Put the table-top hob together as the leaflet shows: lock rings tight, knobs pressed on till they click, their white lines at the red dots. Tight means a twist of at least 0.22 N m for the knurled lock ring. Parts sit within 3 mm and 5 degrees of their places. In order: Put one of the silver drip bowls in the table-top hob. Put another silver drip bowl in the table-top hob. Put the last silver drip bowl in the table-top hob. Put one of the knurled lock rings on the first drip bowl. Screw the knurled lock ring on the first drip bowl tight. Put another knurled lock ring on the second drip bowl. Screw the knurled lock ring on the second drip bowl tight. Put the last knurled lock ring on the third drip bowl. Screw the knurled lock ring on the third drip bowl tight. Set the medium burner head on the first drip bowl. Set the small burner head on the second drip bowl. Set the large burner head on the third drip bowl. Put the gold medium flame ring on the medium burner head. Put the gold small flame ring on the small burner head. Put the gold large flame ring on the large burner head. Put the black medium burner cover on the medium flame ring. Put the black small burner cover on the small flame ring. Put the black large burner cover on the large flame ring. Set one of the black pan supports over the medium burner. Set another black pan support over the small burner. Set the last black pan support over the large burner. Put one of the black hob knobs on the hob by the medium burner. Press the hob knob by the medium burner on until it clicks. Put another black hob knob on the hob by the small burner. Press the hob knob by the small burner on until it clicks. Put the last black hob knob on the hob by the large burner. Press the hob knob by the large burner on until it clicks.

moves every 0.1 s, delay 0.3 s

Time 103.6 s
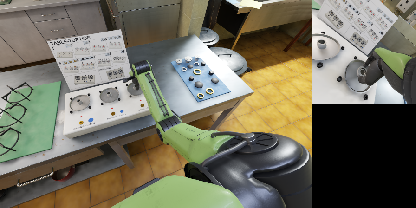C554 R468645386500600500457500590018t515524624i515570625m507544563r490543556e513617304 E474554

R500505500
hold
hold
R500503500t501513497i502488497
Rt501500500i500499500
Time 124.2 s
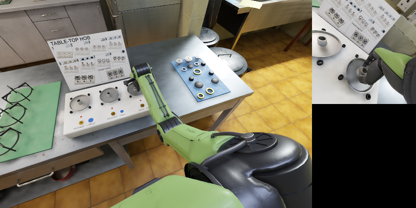C554 R468647386500600500457500590019t512524625i516571625m507545569r490542562e513617303 E474554

Rt490500500i510501500
Rt483505500i516495500
Rt482509500i517492500
Rt490510499i510491499
Rt501513499i500488498
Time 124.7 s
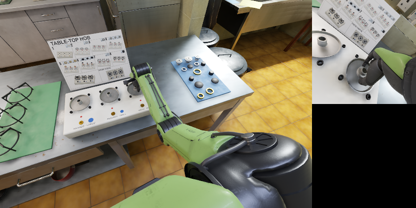C554 R468647386500600500457500590023t505521625i525574625m507545569r490542562e513617303 E474554

Rt511516499i492484496
Rt514517498i491483495
Rt516511500i492487497
R500500500t516510499i491487496
Rt516511498i490487495
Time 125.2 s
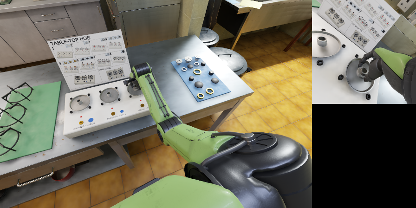C554 R468647386500600500457500590006t497533624i533563624m507545569r490542562e513617303 E474554

Rt516513497i490487495
Rt517514496i491486494
Rt517516495i492486494
Rt517517495i493485495
Rt516518495i494484495
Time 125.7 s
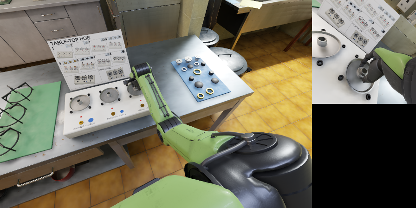C554 R468647386500600500457500590014t502527624i525568625m507545569r490542562e513617303 E474554

hold
Rt510498500i496503500
R503499500t509495500i497506500
Rt507495500i500506500
Rt496498500i507502500
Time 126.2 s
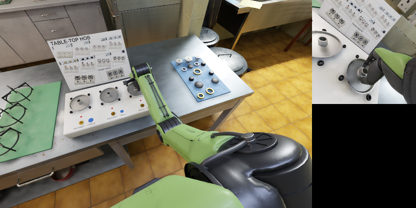C554 R468647386500600500456500590018t507524624i516570625m507545569r490542562e513617303 E474554

R500500501t486503500i514497500
Rt482508500i517492500
Rt486510500i513491500
Rt496511500i504490499
Rt508515500i495486498
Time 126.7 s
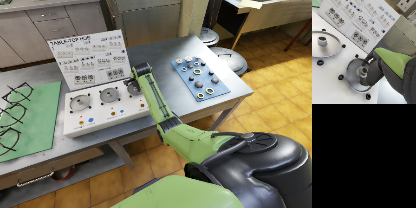C554 R468647386500600500457500590021t501523624i529572625m507545569r490542562e513617303 E474554

R501500500t514518498i491483495
Rt516511499i492487496
Ri491487496
Rt516510498i491487495
Rt516511498i490487495
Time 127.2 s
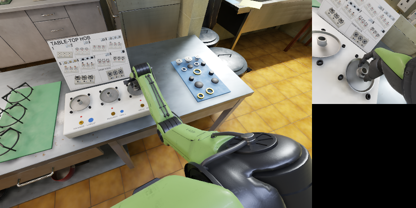C554 R468647386500600500457500590006t498533624i533563625m507545569r490542562e514617303 E474554

Rt518512497
Rt520513497i491487495
Rt521514496i491487495
Rt522515496i492486495
Ri493485495
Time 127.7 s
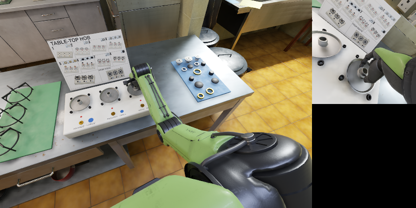C554 R467647386500600500456500590011t497530623i526566625m507545569r490542562e513617303 E474554

R502499499t515496502i494503500
Rt514494502i496506500
Rt514493502i498506500
Rt501497500i504503500
Rt490500500i512499500
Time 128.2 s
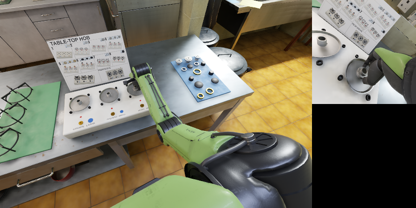C554 R467647386500600500456500590021t510523624i515573625m507545569r490542562e513617302 E474554

Rt483505500i517494500
Rt483509500i516491500
Rt492511499i508491499
Rt503514500i498488498
R501500501t511517499i491484496
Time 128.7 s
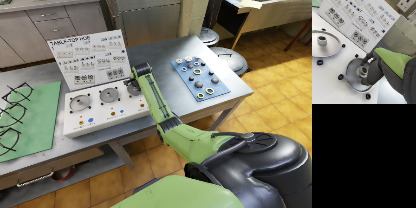C554 R468647386500600500457500590018t498524625i532570625m507545569r490542562e513617303 E474554

Rt513516498i491484495
Rt515511499i492487496
Rt515510499i491487496
Rt516511498i491487495
Rt517512497i490487495
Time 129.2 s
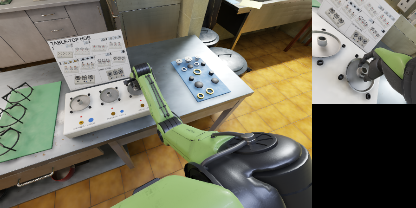C554 R468647386500600500457500590007t498533624i532564625m507545569r490542562e514617303 E474554

Rt518513496i490487494
Rt520513496i491487495
Rt521515496i492486495
Rt520515496i494484495
R500499498t519516496
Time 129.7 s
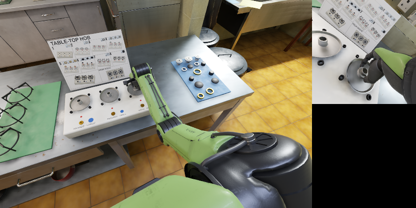C554 R468648386500600500456500590012t499530623i523568625m507545569r490542562e513617303 E474554

R500499498t514509498i498489497
Rt513498501i500501500
Rt512491502i499507501
hold
hold
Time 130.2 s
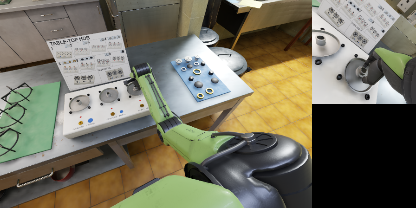C554 R468648386500600500457500590015t504528623i515570625m507545569r490542562e513617302 E474554

hold
hold
R501500500
R501500500t500499500i501499500m500499503r500499502
Rm499499505r500498503
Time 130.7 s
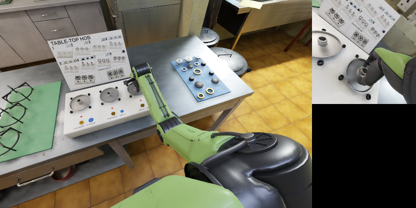C554 R468647386500600500457500590025t515520625i514576626m507545569r490542562e513617303 E474554

Rt500499500r500498503
R500500500t500495500i500504500m500500502
Rt500495500i500505500
hold
hold
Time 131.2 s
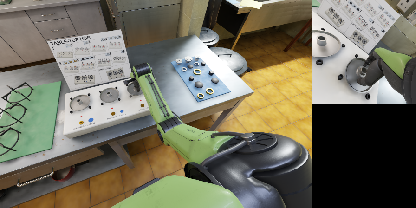C554 R468647386500600500457500590026t515518625i515576626m506544574r490540566e514617303 E474554

hold
R499500500
R499492500
R499478500
R500463501
R502450502500501500500
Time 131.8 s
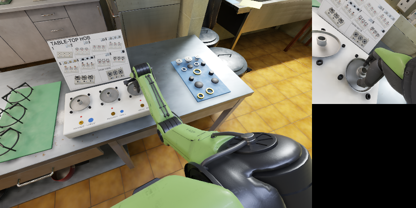C554 R468646386500600500457500590032t515515625i515580626m506544574r490540566e513617303 E474554

R509449510500504500500
R519455522500509500500
R526469531500512500500
R529485534500512500500
R523496526500509500500
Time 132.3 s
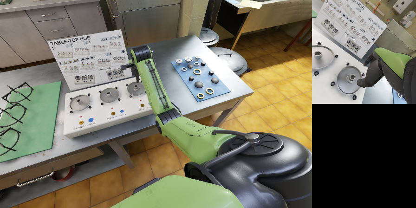C554 R472623391500600500463500593032t515515625i515580626m506544574r490540566e513609312 E474554

R511499512500505500500
hold
hold
R501500500
hold
